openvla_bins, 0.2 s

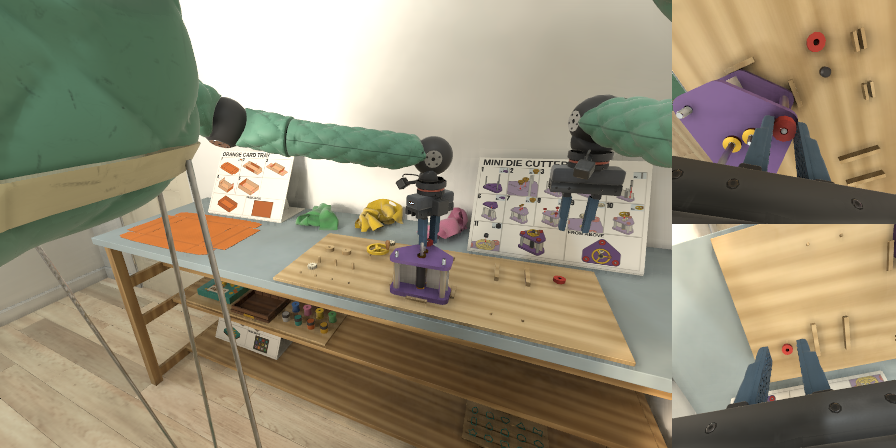R 494 3 664, 5 93 35, -89 -12 44, 29. L 231 39 804, 5 93 35, 89 -21 41, 23. Base. Camera 458, -5 -93 -36

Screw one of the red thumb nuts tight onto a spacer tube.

128 128 128 128 128 128 66 128 128 127 133 209 161 0 128 128 128
